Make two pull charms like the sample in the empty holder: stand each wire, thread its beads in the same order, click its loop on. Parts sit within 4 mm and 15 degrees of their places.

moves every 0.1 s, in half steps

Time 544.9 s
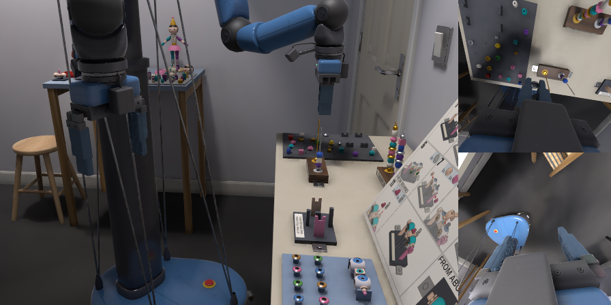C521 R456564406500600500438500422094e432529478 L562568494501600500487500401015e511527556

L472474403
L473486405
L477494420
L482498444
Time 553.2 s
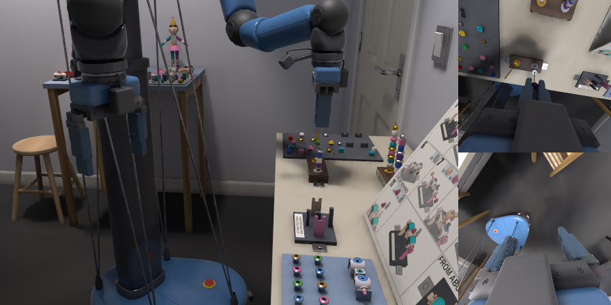C521 R456564406500600500438500422094e432529478 L555570472500600500487500401013e515522541

L500536502
L500554502
L500554500
L500544500500500500511
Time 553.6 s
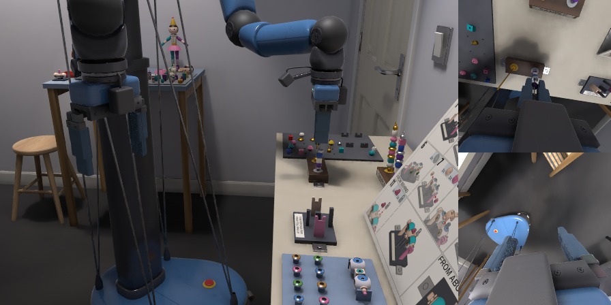C521 R456564406500600500438500422094e432529478 L555579473500600500487500401013e515522541

L500524500
hold
hold
hold
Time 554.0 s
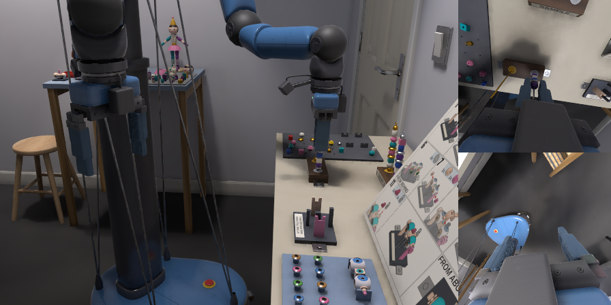C521 R456564406500600500438500422094e432529478 L556584472500600500487500401018e515522541

hold
hold
hold
L500476500
L500448500
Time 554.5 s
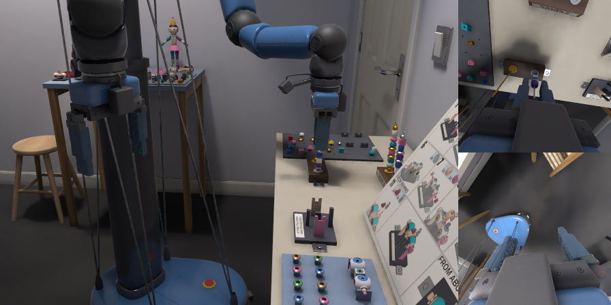C521 R456564406500600500438500422094e432529478 L555583473500600500487500401024e515522541

L501430506500502500500
L502426518500504500500
L512446541500506500500
L519476564500510500500
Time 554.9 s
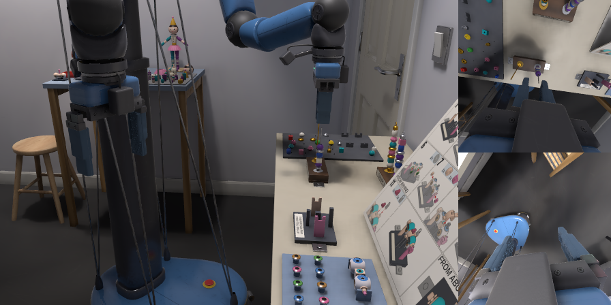C521 R456564406500600500438500422094e432529478 L557567477500600500484500401024e514523544

L526498585500512500500
L530510599500514500500
L530520601502516500500
L530528599502518500500
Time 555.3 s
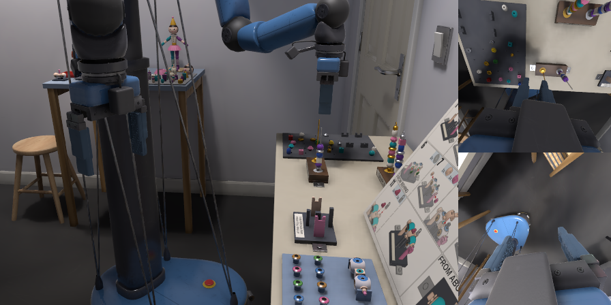C521 R456564406500600500438500421094e432529478 L563569497500600499474499404024e511527556

L530536597502518500500
L528542597500516500500
L527544595500516500500
L529546593502516500500
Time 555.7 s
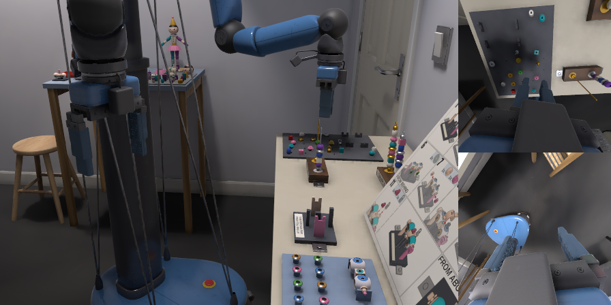C521 R456564406500600500438500422094e432529478 L569578519500600499461499408024e506529566

L529546593502516498500
L529546593500516498500
L527544589500516500500
L525542581502514500500
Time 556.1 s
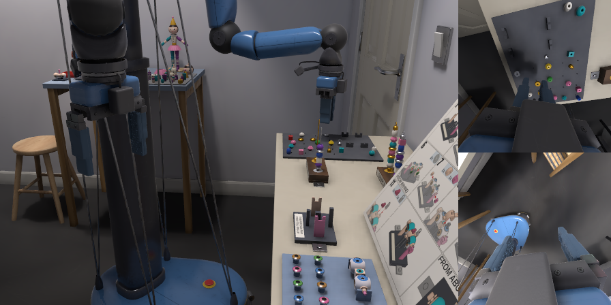C521 R456564406500600500438500422094e432529478 L575588539500600499450499413024e502530571

L518542558502510498500
L511538533
L504522514502502500500
hold
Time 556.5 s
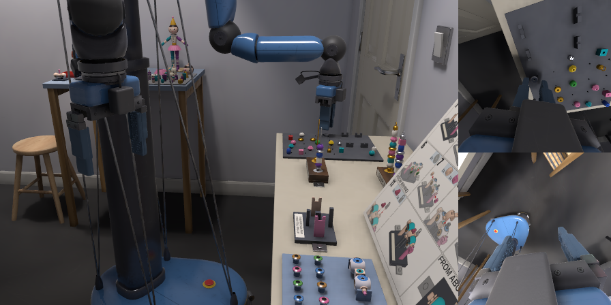C521 R456564406500600500438500422094e432529478 L578595548500600499446499416024e502530572

hold
L500510500
L500522500
L500526500
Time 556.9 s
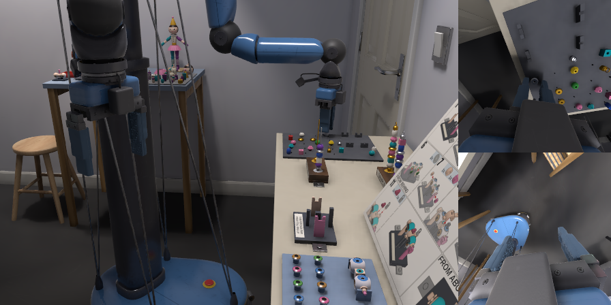C521 R456564406500600500438500422094e432529478 L578598548500600500446500416024e502530572

L500522500
L500514500
hold
hold
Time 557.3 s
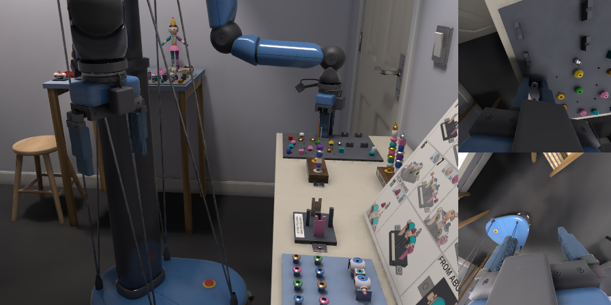C521 R456564406500600500438500422094e432529478 L578601548500600500446500416024e503530571

L500498500500500498476
hold
hold
hold
